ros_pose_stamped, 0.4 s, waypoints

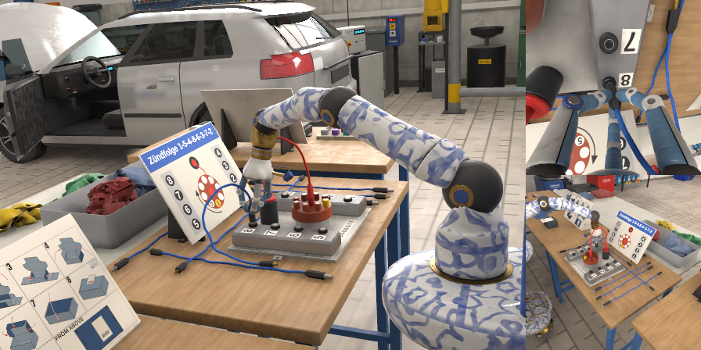R 661 -228 930, 18 18 -97, 47 85 24, 10, tips 0 -11 145, 10 7 146, -13 9 147. Base. Camera -28 1111 1496, 42 -86 -30, -91 -41 -9
pose: {position: {x: 0.6614, y: -0.2277, z: 0.9297}, orientation: {x: 0.255, y: 0.958, z: 0.110, w: 0.065}}
gripper: {position: 0.0099}
thumb: {thumb_x: 0.0000, thumb_y: -0.0107, thumb_z: 0.1451}
index: {index_x: 0.0099, index_y: 0.0070, index_z: 0.1457}
middle: {middle_x: -0.0131, middle_y: 0.0090, middle_z: 0.1466}
base: {forward: 0.0000, left: 0.0000, turn_left: 0.000}

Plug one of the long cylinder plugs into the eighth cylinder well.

pose: {position: {x: 0.6614, y: -0.2277, z: 0.9150}, orientation: {x: 0.256, y: 0.958, z: 0.111, w: 0.061}}
gripper: {position: 0.0219}
thumb: {thumb_x: 0.0000, thumb_y: 0.0127, thumb_z: 0.1305}
index: {index_x: -0.0185, index_y: -0.0105, index_z: 0.1222}
middle: {middle_x: 0.0197, middle_y: -0.0114, middle_z: 0.1198}
